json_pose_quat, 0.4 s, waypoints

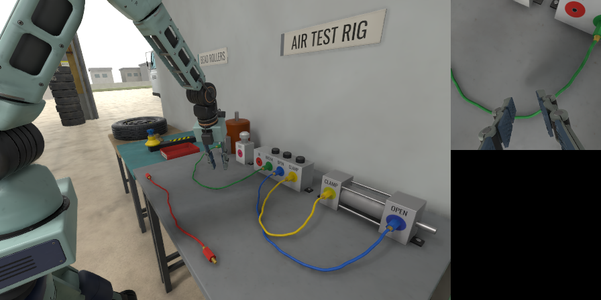R 547 90 99, 27 19 -94, 67 -74 4, 36. Base. Camera 186 -521 409, 51 79 -34, 83 -55 -5
{"arm": {"position": [0.547, 0.090, 0.099], "rotation": [0.041, -0.919, -0.356, -0.164], "gripper": 0.036}, "base": [0.000, 0.000, 0.000]}

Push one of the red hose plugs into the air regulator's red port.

{"arm": {"position": [0.446, 0.205, 0.094], "rotation": [0.084, -0.826, -0.538, -0.149]}}
